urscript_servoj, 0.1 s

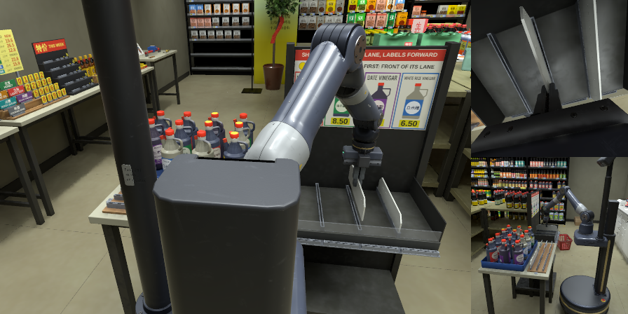R joints 33 56 70 -1 54 -32, 511 -298 112, -1 -1 -100, -1 -100 1, 3. Torso joints 575. Base. Camera -423 -52 642, 89 15 -44, 16 -99 -2
servoj([0.5800, 0.9819, 1.2142, -0.0127, 0.9508, -0.5578])
rq_move(247)
set_torso([0.575])
set_base([0.000, 0.000, 0.0000])

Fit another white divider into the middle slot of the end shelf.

servoj([0.5822, 0.9881, 1.2059, -0.0139, 0.9484, -0.5604])
rq_move(254)
set_base([0.000, 0.000, -0.0001])
